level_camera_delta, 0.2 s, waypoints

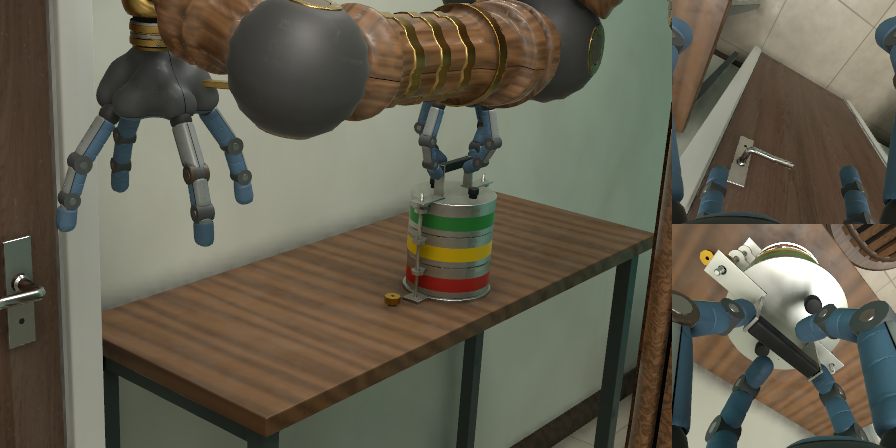R 219 489 1817, 1 100 0, -67 0 -74, 80, tips 0 -49 179, 28 0 172, 0 51 178, -29 0 172. L -187 389 1222, 0 100 0, 56 0 -83, 195, tips 0 110 179, 110 0 179, 0 -110 179, -110 0 179. Camera 711, 1 32 95, 100 -4 0

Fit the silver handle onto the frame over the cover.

R500501500500500500502t500499500i502500500m500501500r498500500 L500500500i500500500r500500500
